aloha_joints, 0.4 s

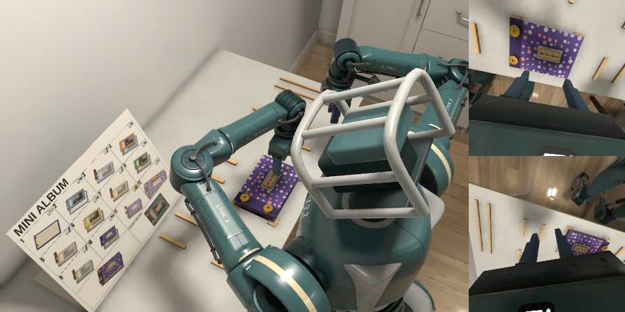R joints 95 80 -77 126 -78 104 1, 331 -329 181, 0 0 -100, -73 68 0, 33. L joints 100 -9 -93 87 -80 87 -68, 341 -136 131, 0 1 -100, 30 -96 -1, 68. Torso joints 329. Base. Camera -154 524 1149, 46 -44 -77, -70 -71 0
[1.746, -0.151, -1.620, 1.522, -1.392, 1.512, -1.178, 0.62, 1.655, 1.397, -1.342, 2.207, -1.370, 1.812, 0.012, 0.30, 0.329, 0.000, 0.000, 0.000]

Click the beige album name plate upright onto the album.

done
